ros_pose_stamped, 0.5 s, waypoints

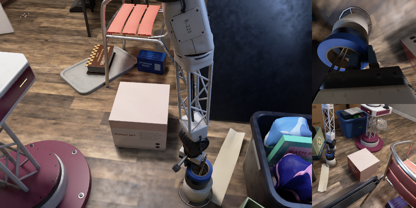R 755 137 211, 5 -2 -100, -89 44 -5, 21. Camera 665 -369 1125, -9 68 -73, 99 13 0
pose: {position: {x: 0.7555, y: 0.1374, z: 0.2114}, orientation: {x: -0.527, y: 0.850, z: -0.022, w: 0.014}}
gripper: {position: 0.0211}

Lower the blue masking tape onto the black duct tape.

pose: {position: {x: 0.7555, y: 0.1372, z: 0.1873}, orientation: {x: -0.527, y: 0.850, z: -0.023, w: 0.015}}
gripper: {position: 0.0000}
